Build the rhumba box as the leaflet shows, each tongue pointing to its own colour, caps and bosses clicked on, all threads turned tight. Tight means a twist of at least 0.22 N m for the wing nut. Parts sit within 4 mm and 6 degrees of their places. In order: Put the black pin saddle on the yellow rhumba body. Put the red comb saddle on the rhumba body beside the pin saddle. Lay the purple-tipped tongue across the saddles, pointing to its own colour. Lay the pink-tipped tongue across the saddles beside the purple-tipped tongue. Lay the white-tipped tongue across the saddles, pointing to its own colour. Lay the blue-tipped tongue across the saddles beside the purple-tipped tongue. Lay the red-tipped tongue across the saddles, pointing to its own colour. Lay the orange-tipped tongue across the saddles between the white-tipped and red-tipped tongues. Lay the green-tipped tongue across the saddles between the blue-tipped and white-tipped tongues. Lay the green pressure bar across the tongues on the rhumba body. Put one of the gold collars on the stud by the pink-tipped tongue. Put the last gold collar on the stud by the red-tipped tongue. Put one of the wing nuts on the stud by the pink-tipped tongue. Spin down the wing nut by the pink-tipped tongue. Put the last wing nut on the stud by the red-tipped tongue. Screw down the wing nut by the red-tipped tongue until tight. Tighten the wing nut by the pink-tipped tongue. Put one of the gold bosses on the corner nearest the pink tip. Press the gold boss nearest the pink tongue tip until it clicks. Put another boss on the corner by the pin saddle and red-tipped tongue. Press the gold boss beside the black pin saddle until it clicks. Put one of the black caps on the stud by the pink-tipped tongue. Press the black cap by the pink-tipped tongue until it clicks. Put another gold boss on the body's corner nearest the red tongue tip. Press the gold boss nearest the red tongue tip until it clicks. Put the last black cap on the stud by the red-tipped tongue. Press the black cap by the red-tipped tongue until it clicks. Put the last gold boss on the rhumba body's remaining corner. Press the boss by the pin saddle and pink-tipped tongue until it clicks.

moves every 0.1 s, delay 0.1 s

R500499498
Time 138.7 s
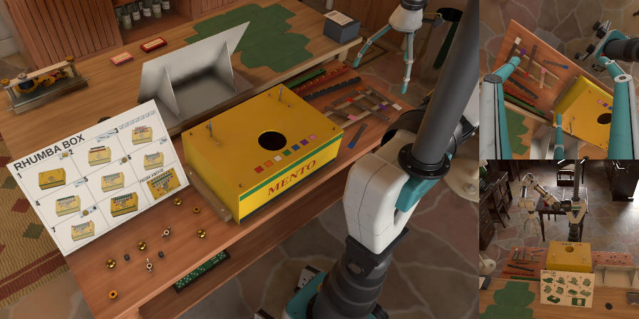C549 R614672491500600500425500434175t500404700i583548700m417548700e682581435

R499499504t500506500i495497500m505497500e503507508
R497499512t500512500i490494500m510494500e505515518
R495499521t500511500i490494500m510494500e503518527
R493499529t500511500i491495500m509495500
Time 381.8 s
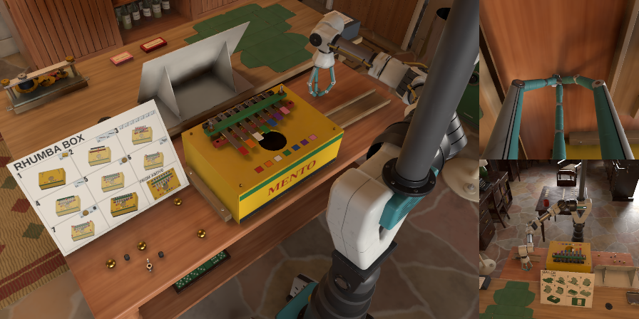C549 R580746554500600500509500400007t500490699i510505698m492505698e636678479

hold
Rt500506498i499496499m501495499
Rt500502500i500499500m500498500
Rt500499500i501500500m499500500
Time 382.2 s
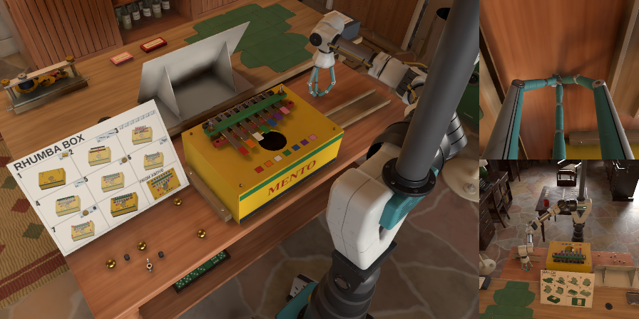C549 R580746554500600500509500400008t500490699i510505698m492505698e635678480

Rt500499500i501501500m499501500
Rt500499500i502501500m498501500
Rt500498500i503501500m497501500
Rt500493499i506503500m494503500
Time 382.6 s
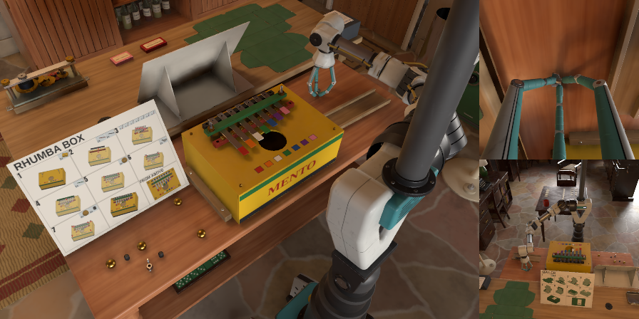C549 R580746554500600500509500400012t500488699i512506698m491506698e635678480

Rt500486500i510506501m489506501
Ri509506501m489506501
hold
Rt500499500
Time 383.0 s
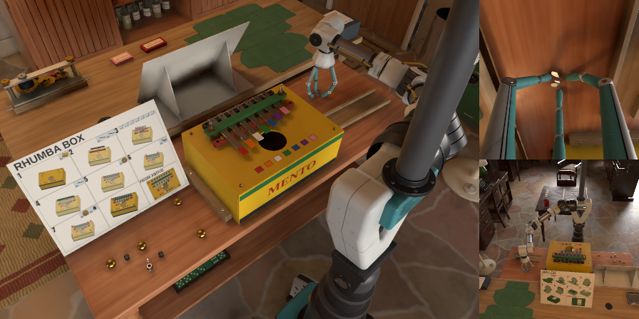C549 R580746554500600500509500400037t500474699i522512699m479512699e635678479

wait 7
R500497498
R500490498500499500500
R499483499500496500500
R499479499500489500500
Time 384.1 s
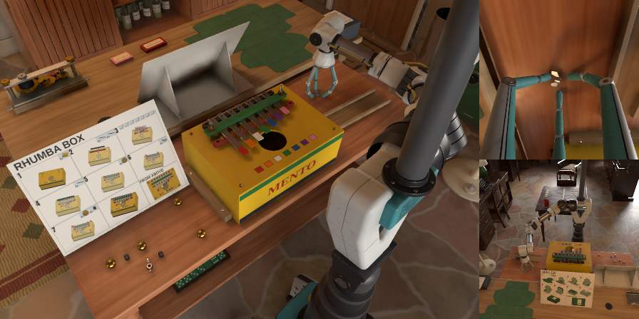C549 R580745554500600500509500400039t500474699i523513699m478513699e636678480

R499480499500481500500
R499483500500477500500
R499486500500478500500
R499491500500483500500
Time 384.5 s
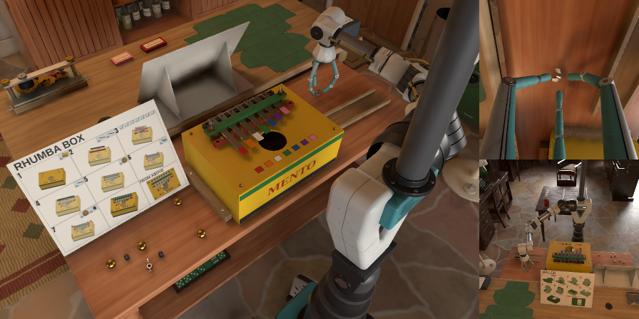C549 R580740554500600500524500403039t500474699i523513699m478513699e636676480

R499494499500489500500
hold
hold
hold
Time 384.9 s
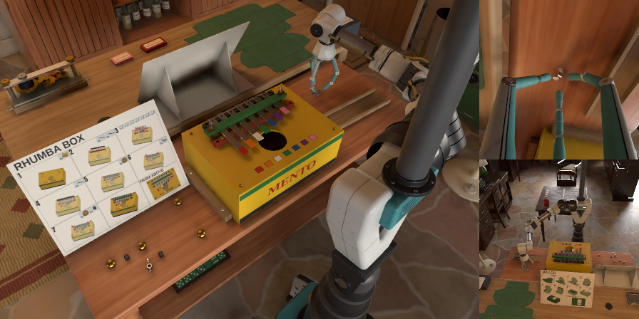C549 R579738554500600500539500408039t500474699i523513699m478513699e635675481

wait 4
R500504500501497495500t500502500i497498500m503498500
R501510502502495490500t500507498i492495498m508495498
R500515503502493487500t500502500i498499500m502499500
R500518503502493487500t500498501i503502501m497502501
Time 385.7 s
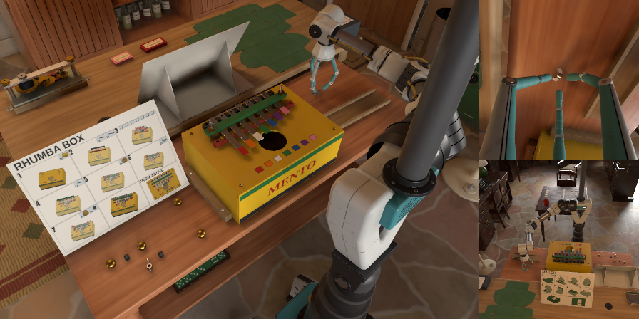C549 R580739555503600500541499409032t500477699i519511699m481511699e634675481

R500516502
R500513500
R500508499
hold
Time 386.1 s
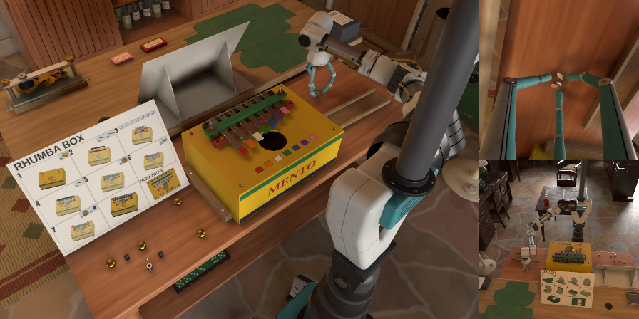C549 R580744556514599502546495411037t500475700i522513700m479513700e628677482

hold
hold
Rm499500500
Rt500504501i496498501m498501500
Rt500505500m503498501
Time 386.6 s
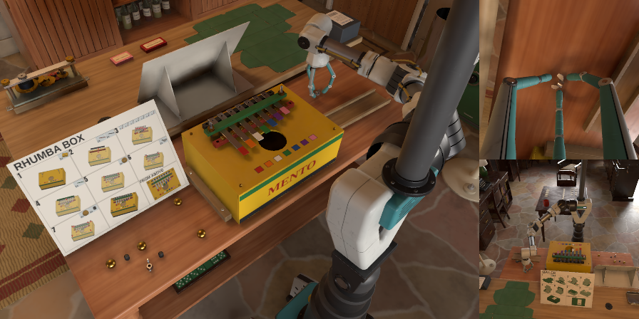C549 R580745556514599503546495412037t500475700i522513700m479513699e628678482

Rt500506499i495497500
Rt500507499i494497499
Rt500506499i494497499
Rt500505500i495497500
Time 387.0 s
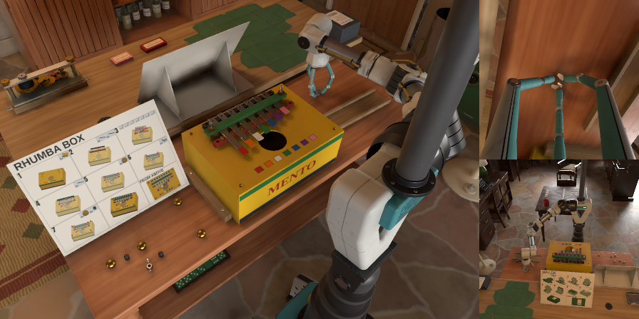C549 R580745556514599502546495412024t500484699i515509700m481511700e628678482

Rt500506500i497498500
Rt500506500
Rt500507499
Rt500508497
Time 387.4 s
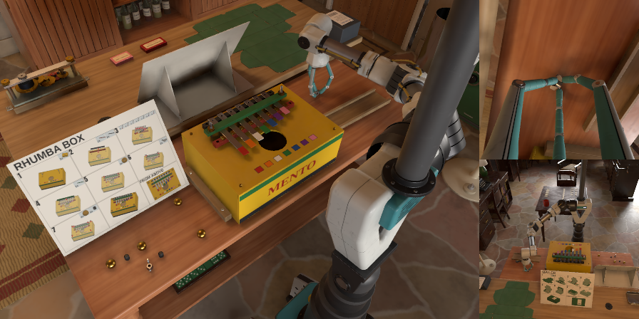C549 R580745556514599502546495412016t500491699i512507700m482511700e628678482

Rt500508497i499498499
Rt500505498i499496498
Ri499494498m499500501
Ri498492498
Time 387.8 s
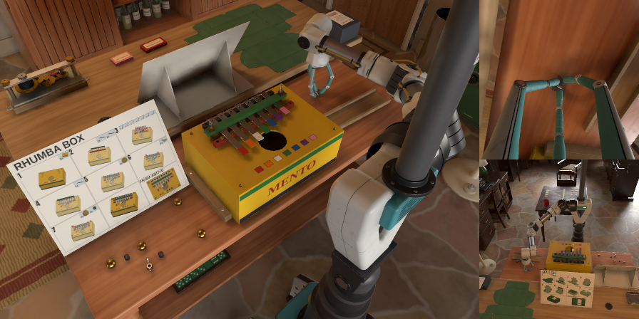C549 R580745556514599503546496412015t500495698i512508700m482511700e628678482

Ri497492498
R501499499
R503491498503500502500
R505484498506501505500
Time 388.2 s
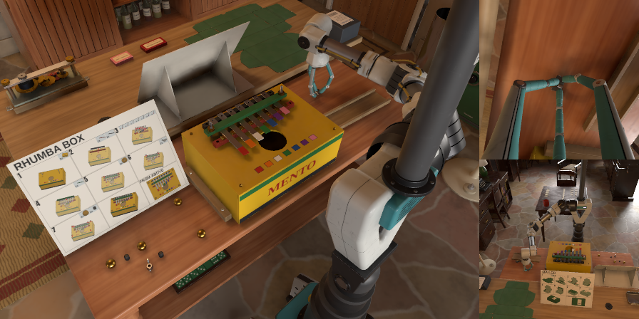C549 R580745556514599503546496412015t500494698i513506699m482511700e628678482

R509480497512502511500i498500500m500499500e549489487
R512480496518503517500i496501500m502498500
R514485495522503520500i495501500
R513489494524503521500i494498499m503497500
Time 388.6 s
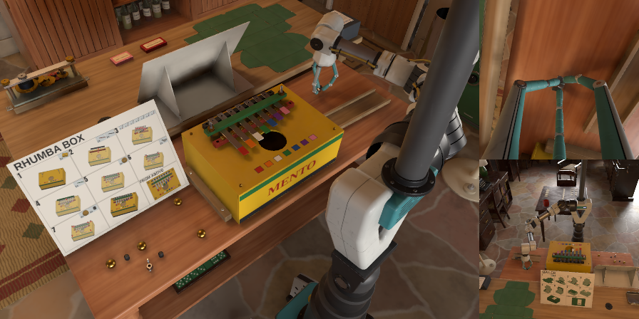C549 R583741557503599516544513411015t500495698i512509700m481512701e640675479

R510492493525502520500i495494498
R507496493526501518500t500502499i496491497m503498500
R504500492528500516500
R502504491528499515500
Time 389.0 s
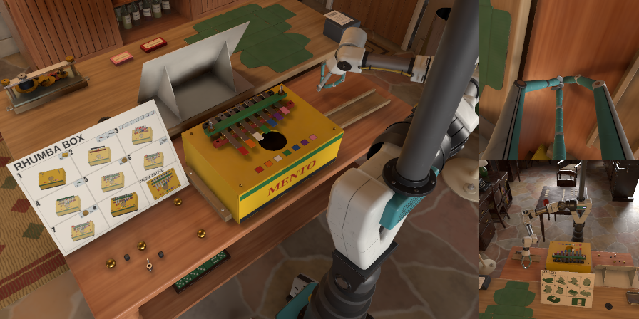C549 R585738558485589543535545418014t500494698i512508700m482511702e664664469

R499507489527498513500
R498509488525497513500
R497511488523497512500
R498512490521498511500
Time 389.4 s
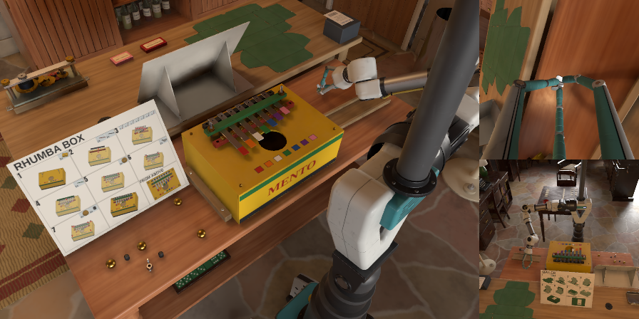C549 R586739558474570567527571436014t500494698i512507700m482511702e673651463

R498511491517498509500
hold
R498501497506499503500
R499499498
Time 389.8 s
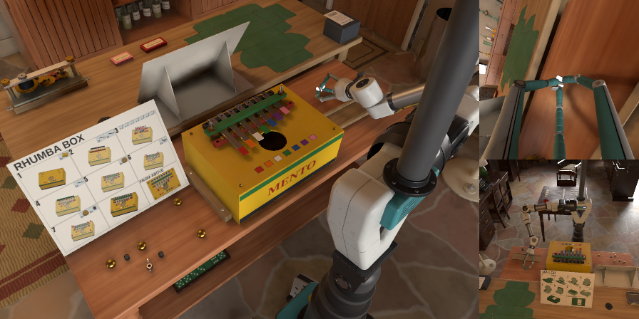C549 R585742556467555577522583449014t500494698i512507700m482511702e674652462

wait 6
R499498499
hold
hold
R498498500496499502500
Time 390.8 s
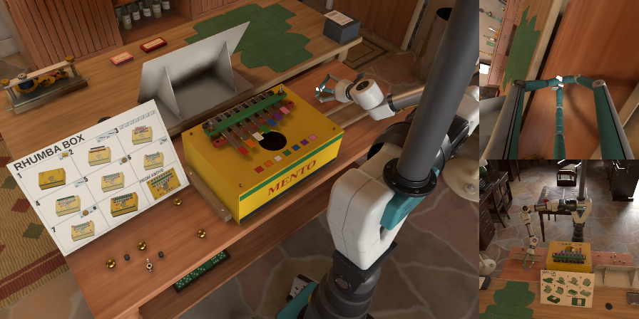C549 R585742556467554577521584450014t500494698i512507700m482511702e674652462

R498498502492499503500
R499499503488499505500
R499499503487499505500
R499500503487499506500
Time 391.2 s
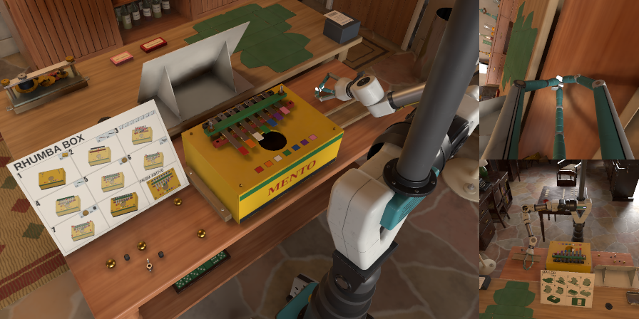C549 R584742557465558573520581445014t500494698i512507700m482511702e674651462

R499501503488499505500
R499503502491500504500
R499504500
hold
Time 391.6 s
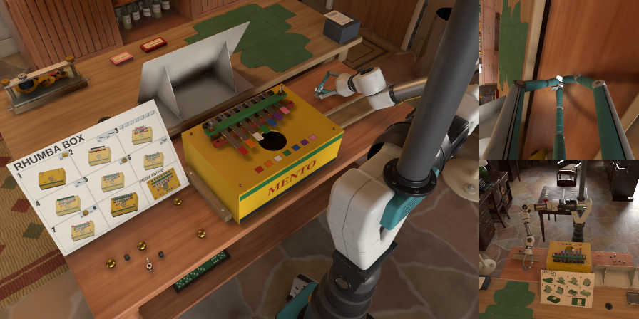C549 R584744558461565565516574435014t500494698i512507700m482511702e674649463

hold
Ri499500500
Ri499501500m502498500
hold
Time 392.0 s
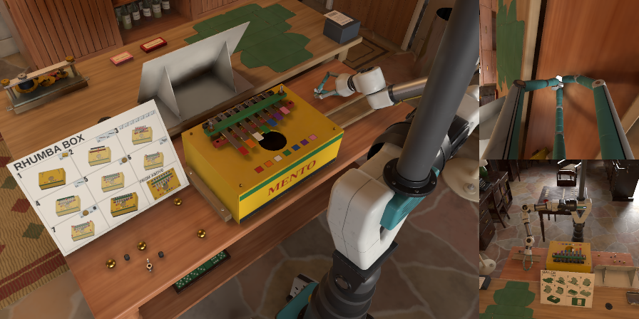C549 R584745557461566564515573433014t500493698i512506700m483511702e674650463

hold
Rt500499500i503502499m496503500
Rt500499500m497502499
Rt500501500i503502499m497502499
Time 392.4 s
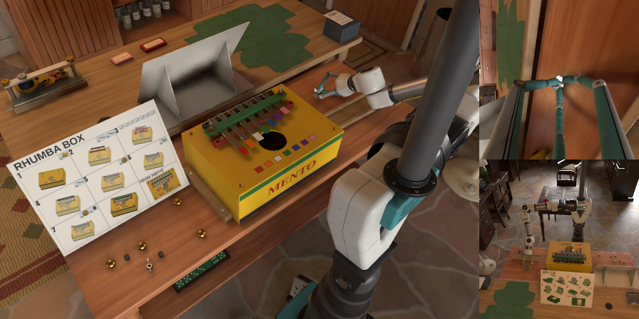C549 R584745557461566564515573433015t500493698i513507699m482511702e674650463

Rt500501500i505503500m496503500
Ri506504501m494504501
Ri507506502m493506501
hold
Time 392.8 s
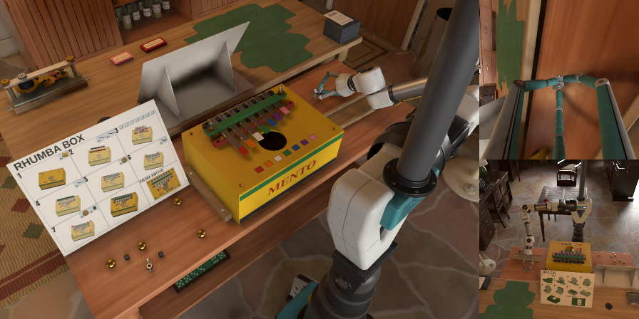C549 R584745557461566564515573433020t500493698i515507698m478513701e674650463

hold
hold
hold
Ri504503501m497502500
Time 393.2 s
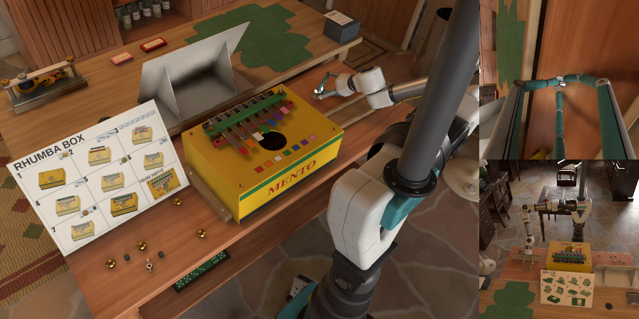C549 R584744557461566564515573433023t500493698i517508698m475515701e674650463

Ri500499500m501500500
Rt500499500i501501500m499500500
Rt500498500i502502500m499501500
Rt500497500i503503500m498503500
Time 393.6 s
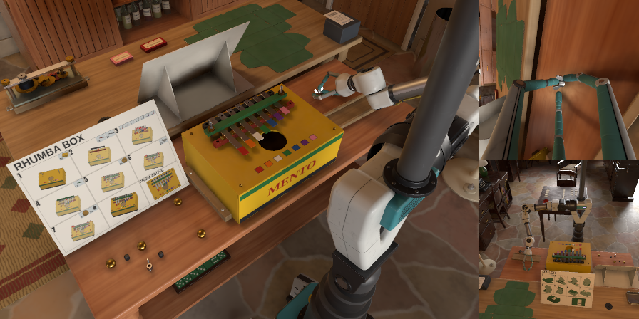C549 R584745557461566564515573433023t500492698i516507698m474514701e674650463

Rt500497500i504504501m497503500
Rt500486501i511508502m493506500
Rt500482501i516512502m491507499
Rt500486501i518514503m493507499
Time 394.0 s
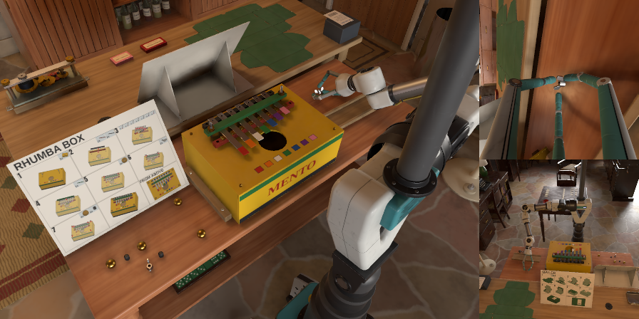C549 R584745557461566564515573433031t500486699i518508697m471515701e674650463

Rt500493500i517515502m496505498
Ri517516503
Rt500499500i517516503m501500500
Ri517517503m504497501
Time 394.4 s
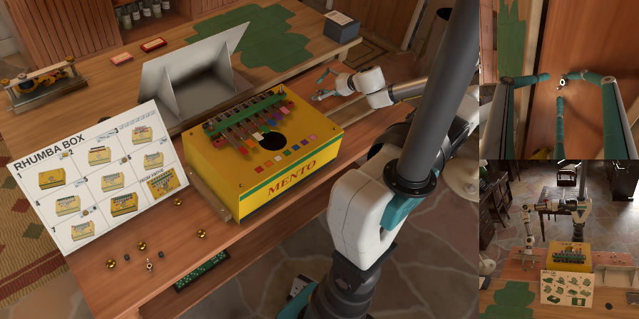C549 R583744557461566564515573434053t500471699i525511697m464522699e674650463

Ri517518503m506495501
Ri518519503m506496500
Ri518520503m505497500
Ri518521503m504497500
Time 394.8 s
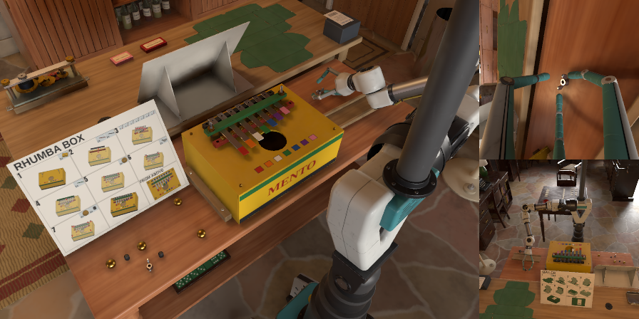C549 R583743557461566564515573434049t500471699i527512698m471517700e674650463

Ri519522503m503498500
Ri519523503
hold
Ri520524502
Ri520524502
Ri521525502
R503503498t500503500i501506502m503498500
R505498496i498501501
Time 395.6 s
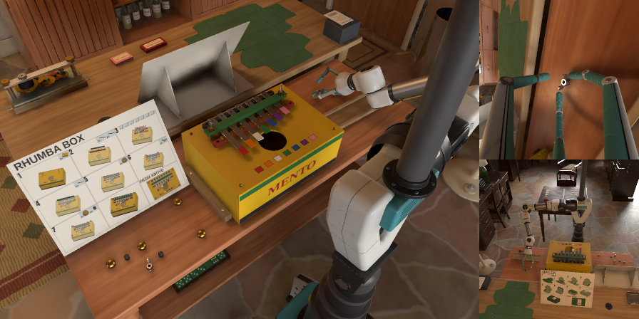C549 R583743557460566564516574434047t500471699i527514699m474515700e674649463

R505491494i497501501
R504481492t500504500i496501500m505497499
R504472493498499499500t500500501i499501500m501500500
R503467494495499496500t500499500m499501500
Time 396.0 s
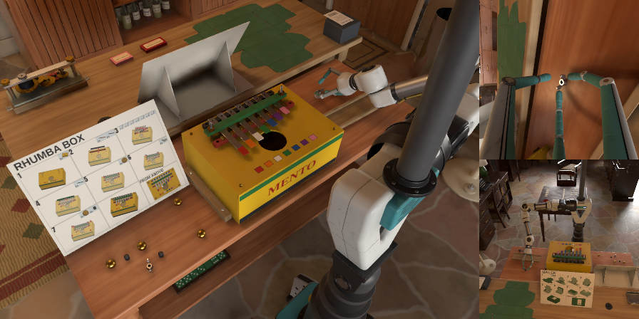C549 R585742556461566564515573433039t500475699i523514699m478513699e674645463

R502469498491498492500
R500478500488497489500e481458512
R498487502486496487500e470458519
R496493502484495486500e458454524
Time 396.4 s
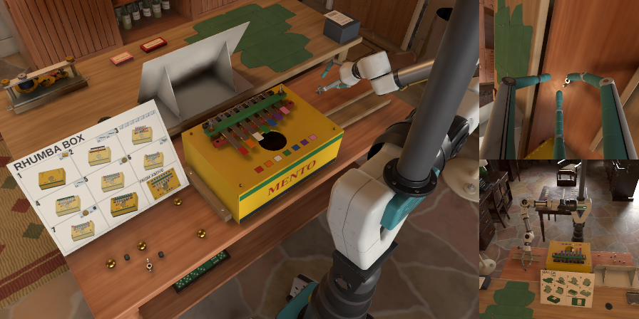C549 R586733556464573558520567428040t500474699i523513699m477513699e672631464

R494497502483495486500e441445529
R493499502482495486500e426441531
R492500504483496486500e420449530
R491502507481495484500e426475530
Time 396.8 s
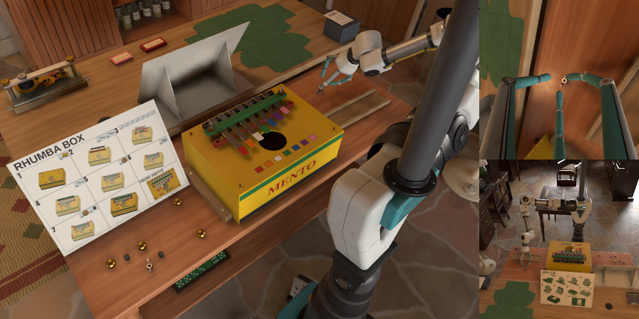C549 R587733557474587543533550420040t500474699i523513699m477513699e658616471

R490504508477494483500e434504532
R490507506474492483500e440525533
R489508502473492484500
R491507499477493488500
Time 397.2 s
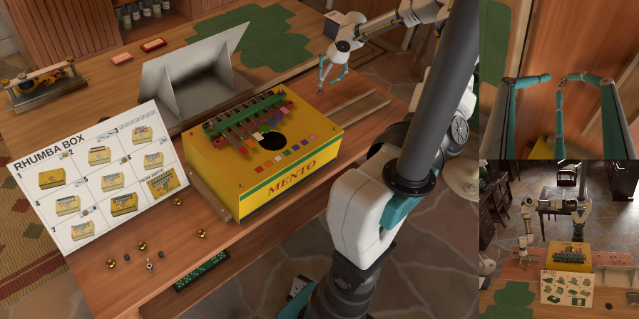C549 R586735560489597522545525414040t500474699i523513699m477513699e636610480

R492504498484496492500
R496502497491498496500
hold
R500498498
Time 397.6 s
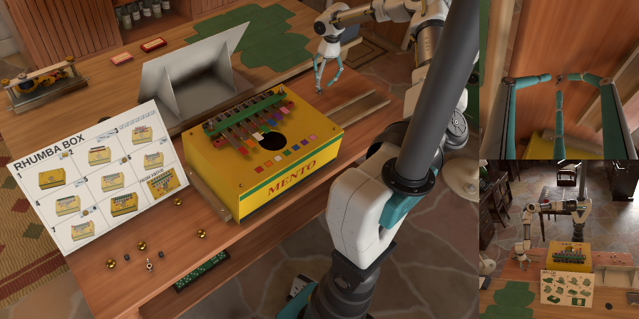C549 R584737559499600502551502414040t500474699i523513699m477513699e623618486

hold
hold
hold
hold
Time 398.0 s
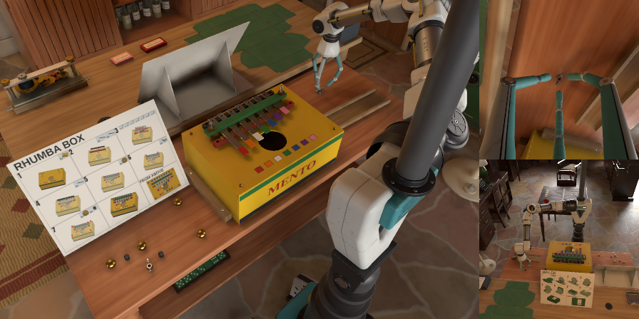C549 R584737558500600500552500414040t500474699i523513699m477513699e622618486

hold
hold
R501499497
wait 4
R500505498500499500500
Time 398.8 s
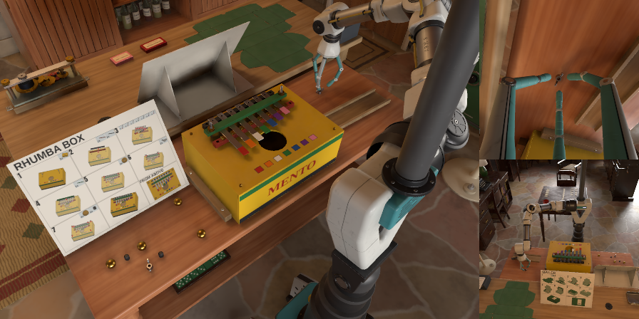C549 R584738558500600500552500414040t500474699i523513699m477513699e622618486

R499512497t500509498i488493497m512493497
R499518497t500502500i499499500m501499500
R499519497500499500500t500508498i490494497m510494497
R500516497t500497501i505503502m495503502
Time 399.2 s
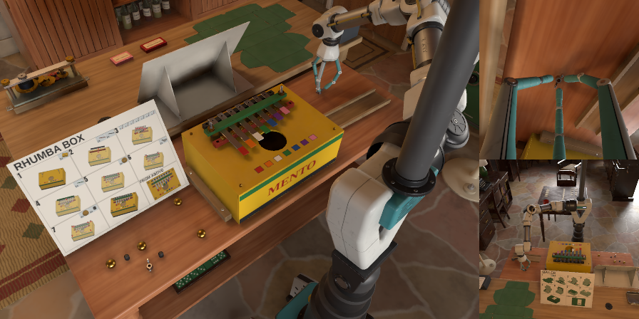C549 R584741558500600500552500415026t500479698i516509698m484510698e622620487

R500512497
R500507498
Rm498501500
hold
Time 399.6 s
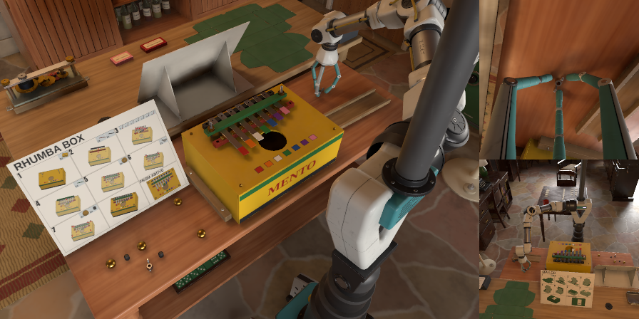C549 R584746558500600500553500415035t500476699i521512700m479512700e621623488

hold
Rt500502500i498499500m502498500
Rt500504500i496497500m504497500
Rt500504500
Rt500504500i496498500m504498500
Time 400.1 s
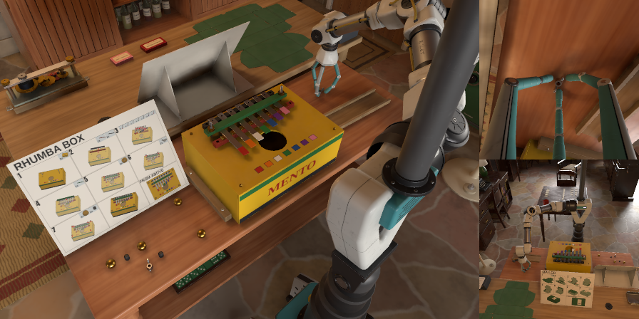C549 R584746558500600500553500415029t500479699i519511699m482510699e620623488

Rt500504500i496498500m504498500
Rt500504500i496498500m504498500
Rt500504500i496498500m504498500
Rt500504500i496498500m504498500
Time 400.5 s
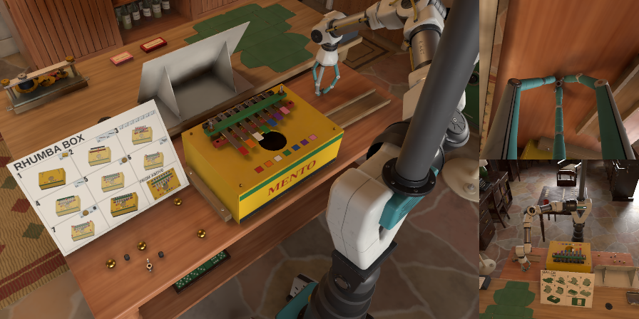C549 R584746558500600500553500415019t500484699i514508699m486508699e620623488

Rt500504500i496498500m504498500
Rt500499500i496498500m500499500
Rt500501500i499499500m501499500
Rt500507498i494496498m508495497
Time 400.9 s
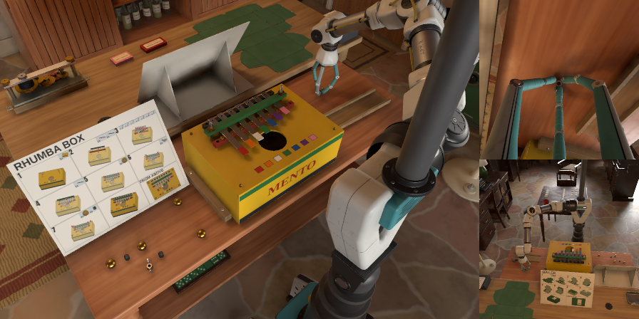C549 R584746558500600500553500415014t500485700i511507700m488507700e621623488

Rt500513496i489493495m514492494
Rt500515495i484490493m517489493
Rt500513495
Rm515488493
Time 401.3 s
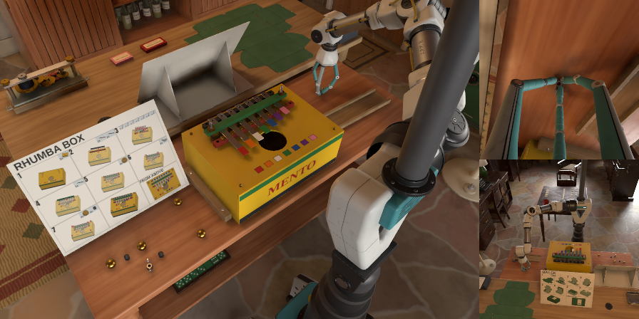C549 R584746558500600500553500415010t500489699i509506699m490507699e621623488

Rt500510496i488493495m513489494
Rt500508497i491494496m510490495
hold
hold
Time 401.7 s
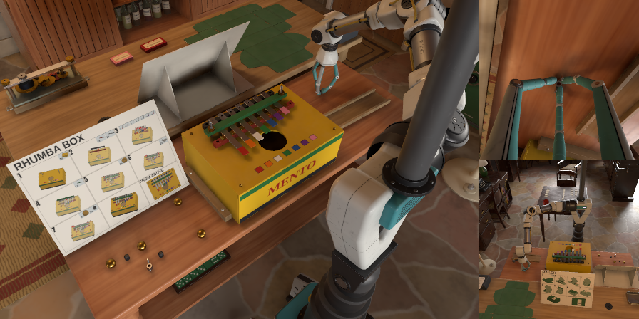C549 R584746558500600500553500415010t500488699i509506699m490507699e621623488

R500489498i491495497m510491496
R500480498e501493498
R500466498e504486496
R500456498e505481494
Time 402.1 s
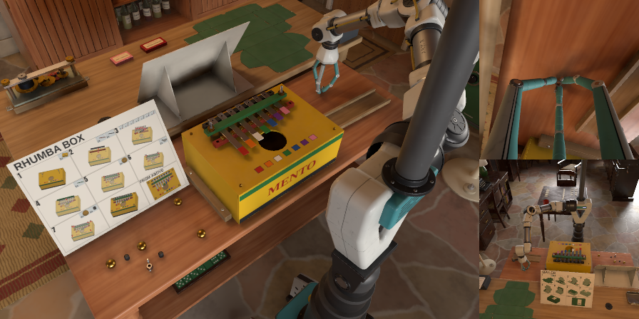C549 R584743558500600500553500415011t500488699i509506699m489506699e621622487

R499448498
R500445498
R500448497
R500453498
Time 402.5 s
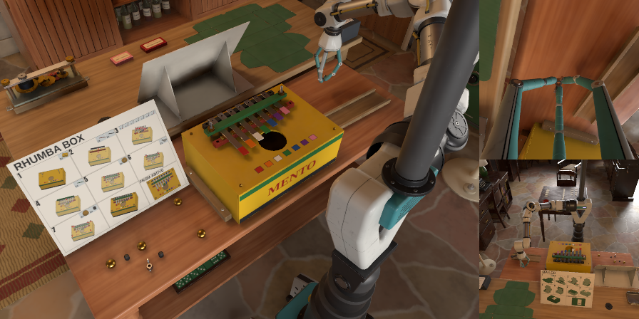C549 R584730558500600500553500415011t500488699i509506699m489506699e624614485

R500463498
R500473498
R500484498
R500491498
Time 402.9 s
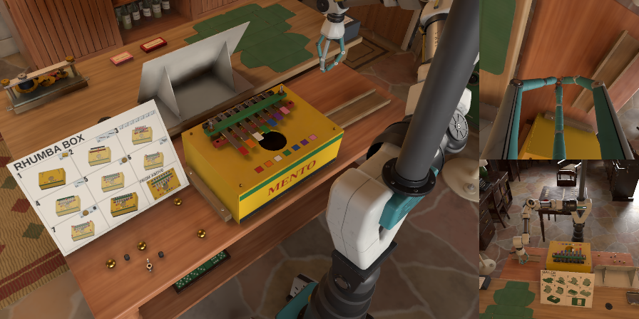C549 R584718558500600500553500415011t500488699i509506699m489506699e627610482

Ri492494496m510490495
hold
hold
hold
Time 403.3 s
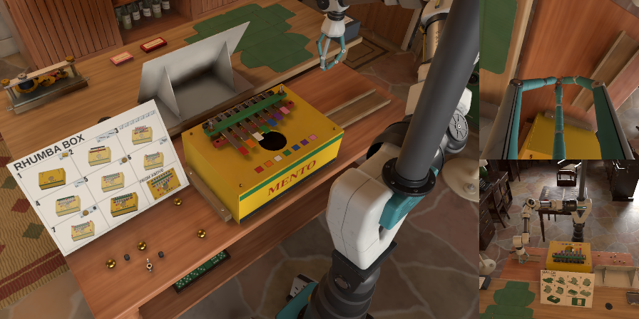C549 R584716558500600500553500415011t500487699i509505698m489506699e627609482

R501497498
R503496499500501500500
R507493499500502500500i493495497
R512489500500504500500e502499499
R516485500500506500500
